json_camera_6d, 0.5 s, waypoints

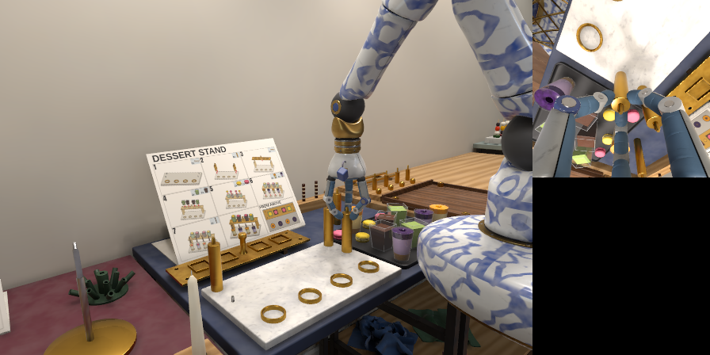R 193 85 865, 4 97 22, -66 -14 74, 18, tips 0 -18 145, 14 8 145, -14 8 145. Base. Camera 399, -4 -97 -22
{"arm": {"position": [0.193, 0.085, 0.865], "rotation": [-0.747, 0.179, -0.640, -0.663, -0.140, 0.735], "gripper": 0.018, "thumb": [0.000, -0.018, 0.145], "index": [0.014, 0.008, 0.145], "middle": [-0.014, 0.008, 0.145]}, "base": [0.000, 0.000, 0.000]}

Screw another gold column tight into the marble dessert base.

{"arm": {"position": [0.193, 0.085, 0.864], "rotation": [-0.945, -0.035, 0.325, 0.324, -0.226, 0.918], "gripper": 0.003, "thumb": [0.000, 0.006, 0.131], "index": [-0.015, -0.009, 0.124], "middle": [0.014, -0.010, 0.123]}, "base": [0.000, 0.000, 0.000]}
